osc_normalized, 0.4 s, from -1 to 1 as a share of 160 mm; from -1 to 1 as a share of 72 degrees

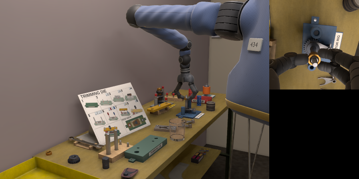R -145 -881 102, -4 4 -100, -58 81 6, 17, tips 0 -22 158, 15 17 160, -15 18 160. Base. Camera 872 623 573, -39 -90 -22, -92 40 -3

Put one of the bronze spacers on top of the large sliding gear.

[0.000, 0.000, -0.066, 0.000, 0.000, 0.000, 0.97, 0.000, 0.000, 0.000, 0.000, 0.000, 0.000, 0.000, 0.000, 0.000, 0.000, 0.000, 0.000]
